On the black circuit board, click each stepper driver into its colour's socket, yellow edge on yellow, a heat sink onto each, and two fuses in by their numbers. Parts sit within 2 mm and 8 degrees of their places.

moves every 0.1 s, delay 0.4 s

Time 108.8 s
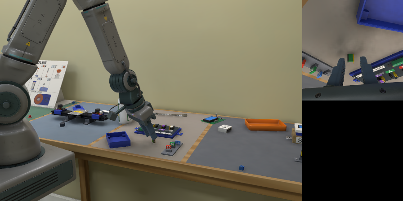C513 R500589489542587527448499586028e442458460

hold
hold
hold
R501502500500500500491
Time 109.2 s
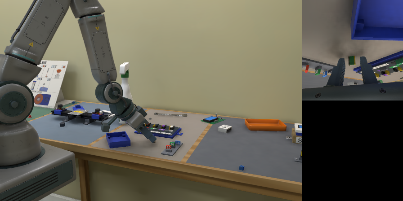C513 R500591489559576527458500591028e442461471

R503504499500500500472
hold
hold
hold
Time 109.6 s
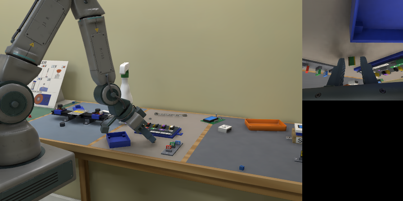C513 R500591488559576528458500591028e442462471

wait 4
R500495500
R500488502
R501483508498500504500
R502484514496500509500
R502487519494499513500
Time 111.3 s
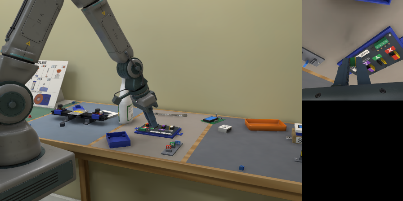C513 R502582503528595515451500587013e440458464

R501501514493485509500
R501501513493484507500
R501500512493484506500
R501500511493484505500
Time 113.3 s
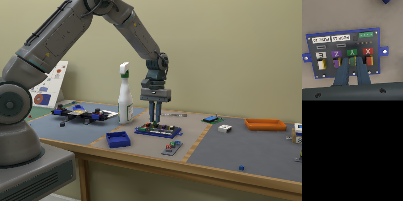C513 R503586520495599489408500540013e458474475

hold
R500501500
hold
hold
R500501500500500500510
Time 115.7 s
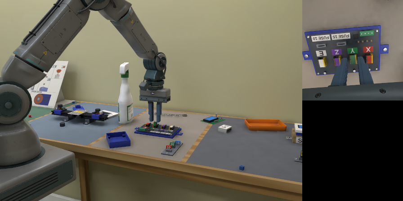C513 R504584520500600500408500540009e456470471

R501503503
R502503504
R502503504
R501503503
R501504502
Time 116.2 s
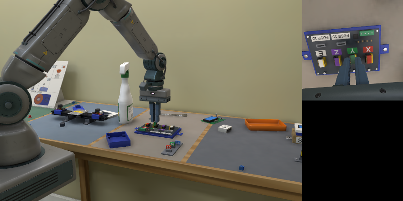C513 R504585521500600500408500540009e457471471

R500503500
R500503499
R499505499
R499508499
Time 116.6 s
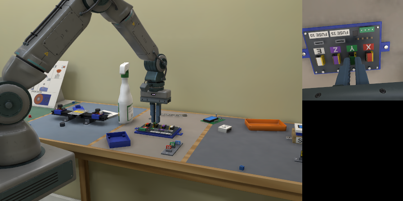C513 R504586522500600500408500540009e458472473

R500511499500500500500
R500515499
R500518499
R500520499
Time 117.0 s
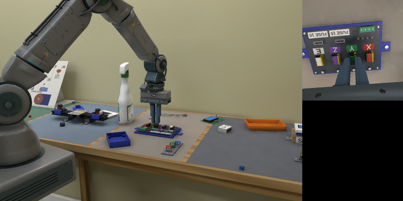C513 R504587522500600500408500540009e458472473

R500520499
hold
hold
R500511499
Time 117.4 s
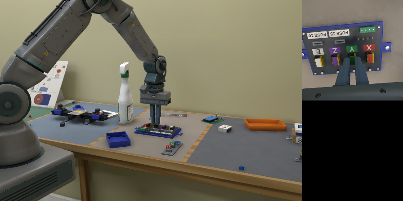C513 R504588522501600500408500540009e459473473

R500504499
R500499499
R500493499
R500486498
R500483496
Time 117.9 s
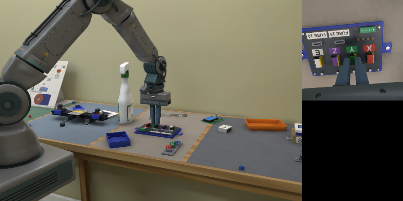C513 R504588522500600500408500540009e458473473

R502482485499498500500
R505481473498496501513
R509482461495491502500
R512486454493486503500
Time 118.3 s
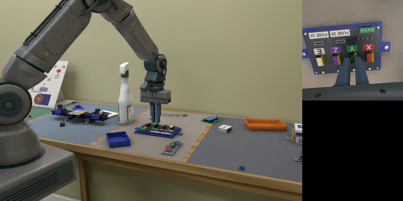C513 R504584521500600500408500540009e456470471

R514490452491483503500
R516493453490483502500
R518495455490483501500
R520496455490483500500
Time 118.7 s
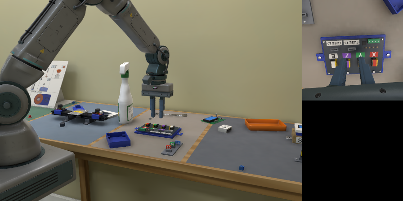C513 R507577509499600495405500531022e455466463

R521497456490483500500
R523498457490483500500
R525499459490483499500
R527500460491483498500e507503490
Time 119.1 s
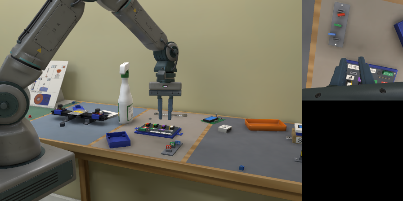C513 R514574489499598481400500506022e456465458

R529501462491483497500e508504491
R531502462491483497500e508505493
R532503464491483496500e509505495
R533504466491483495500e509506495
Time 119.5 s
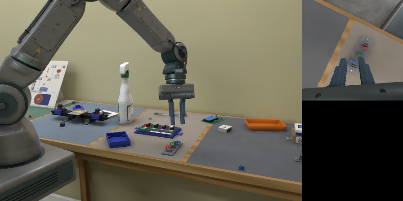C513 R524573471506594468402500481022e458466455

R535506468491483495500
R536508470492483495500
R537509471492483494500
R537512473493484493500
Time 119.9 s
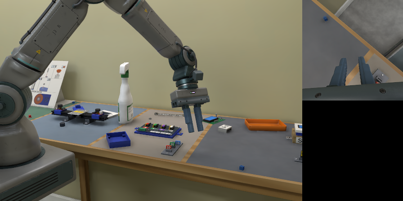C513 R538574455520589459410500457022e462469452

R534515477495487494500
R529518481496490496500
R520518487498494497500
R511515495
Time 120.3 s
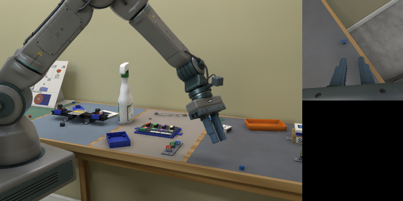C513 R553577442537581455423499436022e468473451

R504508499
R501503500
hold
hold
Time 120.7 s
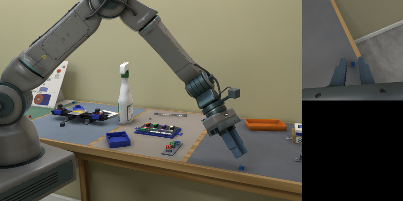C513 R564585435546577457432500427022e474479451

R499504499500501500500
R499508498500502500500
R499511499500502500500
R500510500
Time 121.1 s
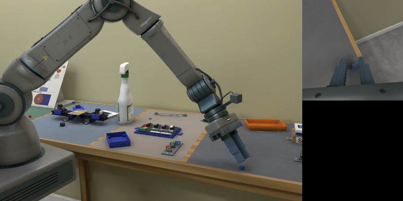C513 R565586435547577457432500427022e474480451

R500507500
hold
hold
R500501501500500500478
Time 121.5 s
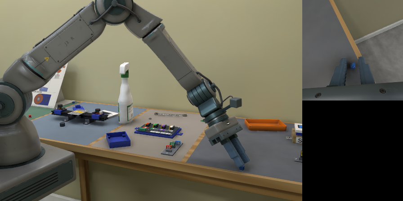C513 R564590434546577456430500428022e476482453

hold
hold
hold
hold
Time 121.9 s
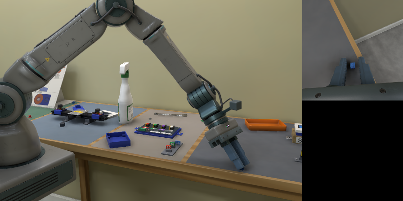C513 R564591434546577456430500428022e476483453

hold
R499492500
R499484501
R500473505500497500500
R500467510500493500500
R499466518500487500500
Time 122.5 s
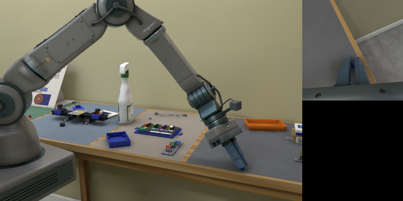C513 R564590435546577456430500428008e476482453

R498471526500483500500
R497477530500481500500
R496481532500480500500
R495485532500480500500
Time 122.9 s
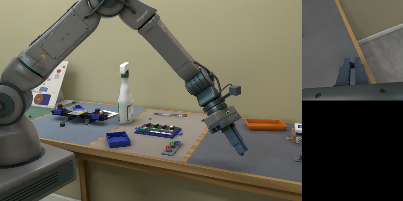C513 R564577439550577461438500421008e469475450

R494488533500480500500
R492490534500480500500
R491490534500480500500
R489492534500480500500
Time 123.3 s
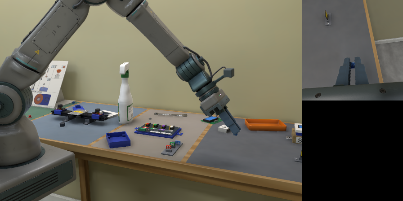C513 R562569452559577476463500407008e462468449

R488494533501480500500
R486496533501480500500
R486496534500480500500
R484498533500480500500
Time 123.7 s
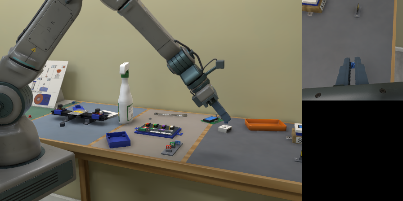C513 R558565467564577494492500400008e457464448

R483500532501480500500
R481501530501480500500
R480501530500480500500
R478503530500480500500
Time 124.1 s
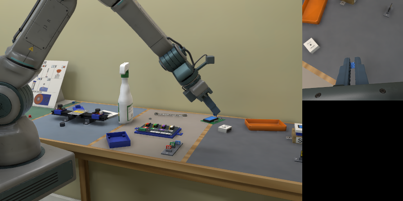C513 R552563481562577513521500402008e454462445

R478505529500480500500
R477507527500480501500
R476508526501480501500
R475510524501480500500
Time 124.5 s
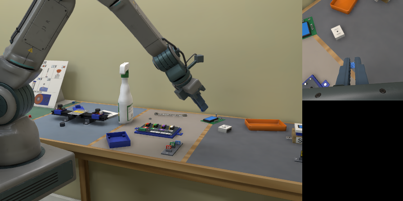C513 R544564494556577531549500413008e455462438

R475512524500480500500
R475515522500480500500
R477518520501480500500
R478523518501483500500e526532480
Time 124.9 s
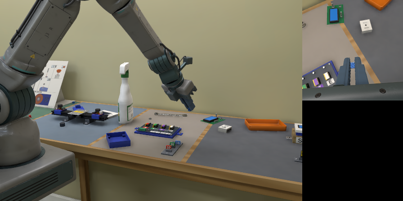C513 R533568505544577546572500431008e461468427

R481526514500487500500e523527491
R488524509500492500500e515516502
R494519504
R498511502
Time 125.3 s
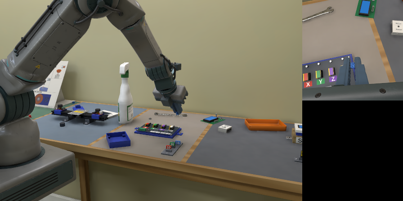C513 R523575514530577556588500453008e472479417

R499503500
hold
hold
R500503500
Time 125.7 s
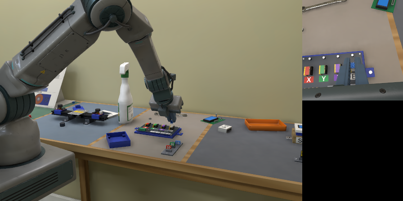C513 R520583516526577558592500460008e476482421

R500505500
R500505500
R500505500
R500507500
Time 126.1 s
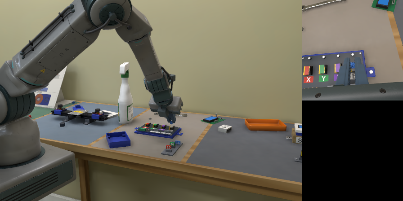C513 R520584516526577558591500460008e475482421

R500509501
R499513501e496492527
R500514500e495492530
Re497495522
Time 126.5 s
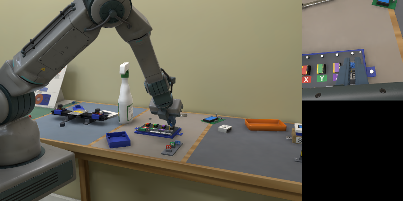C513 R520586516526577559591500460008e475480426

Re501500511
Re503504504
Re504505503
Re504505502
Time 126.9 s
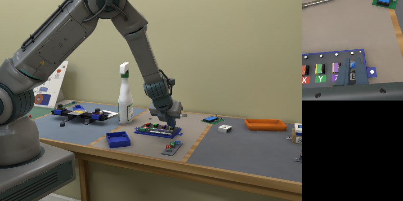C513 R520587516527576560591499460008e471475435

Re504505502
Re504505502
Re505504503
Re505504503
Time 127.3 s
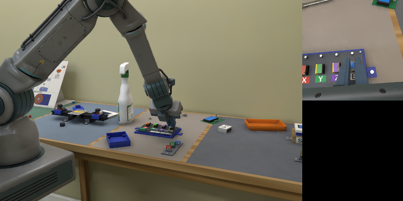C513 R520587516527576560591499460008e471475436

hold
R500510500e504505502
R499507500e503504500
R499504500e501502499
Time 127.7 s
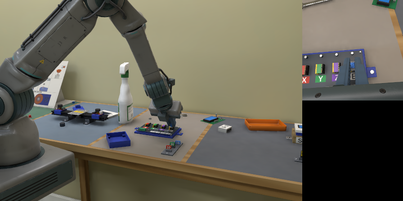C513 R520587516527576559591499460008e471475436

R499501500e499499502
R499499500e497496505
Re497496505
hold
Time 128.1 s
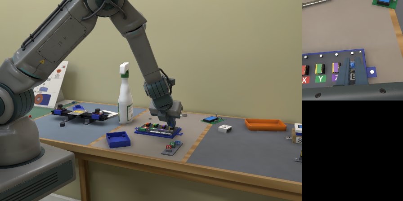C513 R520587516526576559591500459008e471475436

hold
R499499500500499500511
R499500500e501501498
Re502502496
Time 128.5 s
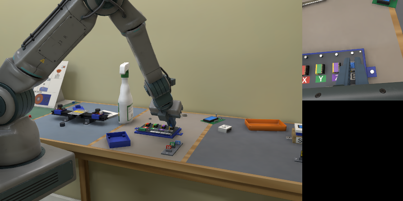C513 R520587516526577558591500459008e470474437

hold
hold
hold
hold
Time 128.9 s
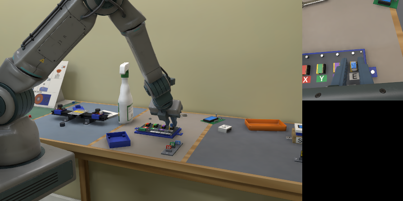C513 R520587516526577558592500460019e470474437

hold
R500493500
R499486500
R491479501
R481477502499499501503
R465480505499497501500
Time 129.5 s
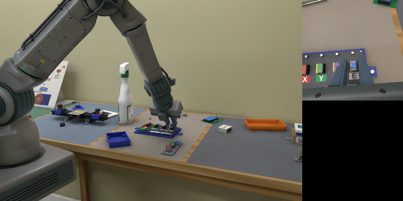C513 R520587516526577558592500460019e469473438

R450488508499495501500
R444494508499493502500
R443497510498491503500
R442499512497490502500e480488506
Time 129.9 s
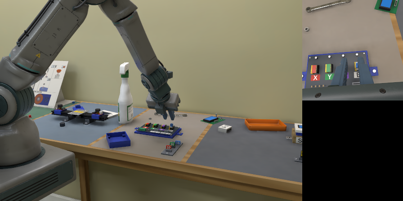C513 R515578517525577558592500461022e458464443

R442500512498490502500e482490505
R442500512498490502500e483492506
R442500514498490502500
R443501514498491502500
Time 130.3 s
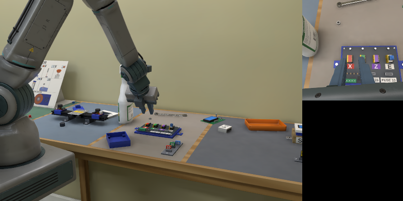C513 R491575521516579559596502471022e448458443

R443501514498491502500
R444501514498490501500
R444501515498490501500
R444501516498490501500
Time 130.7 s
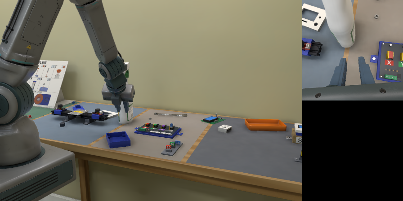C513 R466575526506581558599503485022e440455447

R444501517499490501500
R445500517499490500500
R445500518499490500500
R445500518499491500500
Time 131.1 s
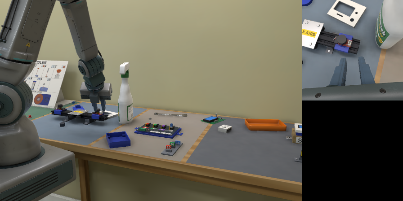C513 R442575532497583555600505499022e433453453

R446500519499491500500
R446500520499490500500
R446501520499490500500
R446501520500491499500
